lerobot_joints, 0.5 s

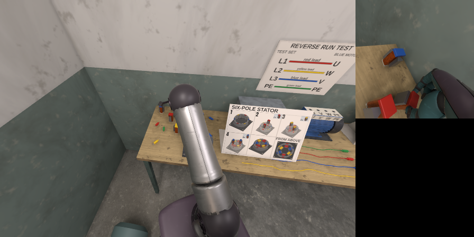R joints -5 53 -13 72 8 18 -12, 740 -45 71, 1 -20 -98, 100 4 0, 15, tips 15 26 124, 15 67 125, 6 44 71, -10 40 63, -21 39 57. Torso joints 647. Camera 21 133 735, 67 -18 -72, -26 -97 0
{"j1.pos": -5.0, "j2.pos": 52.9, "j3.pos": -12.9, "j4.pos": 72.5, "j5.pos": 8.0, "j6.pos": 17.6, "j7.pos": -12.5, "grip.pos": 15, "thumb_x.pos": 14.7, "thumb_y.pos": 25.9, "thumb_z.pos": 124.4, "index_x.pos": 15.0, "index_y.pos": 67.3, "index_z.pos": 125.1, "middle_x.pos": 6.1, "middle_y.pos": 43.7, "middle_z.pos": 71.1, "ring_x.pos": -9.6, "ring_y.pos": 40.1, "ring_z.pos": 63.2, "little_x.pos": -21.2, "little_y.pos": 39.3, "little_z.pos": 56.8, "t1.pos": 647.3}

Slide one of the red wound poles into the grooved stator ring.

{"j1.pos": -3.5, "j2.pos": 50.1, "j3.pos": -10.9, "j4.pos": 72.9, "j5.pos": 7.4, "j6.pos": 19.0, "j7.pos": -15.1, "grip.pos": 0, "thumb_x.pos": 16.8, "thumb_y.pos": 43.8, "thumb_z.pos": 119.6, "index_x.pos": 17.4, "index_y.pos": 51.2, "index_z.pos": 120.4, "middle_x.pos": 6.2, "middle_y.pos": 43.8, "middle_z.pos": 65.1, "ring_x.pos": -9.5, "ring_y.pos": 40.1, "ring_z.pos": 57.5, "little_x.pos": -20.8, "little_y.pos": 40.1, "little_z.pos": 52.7, "t1.pos": 647.4}
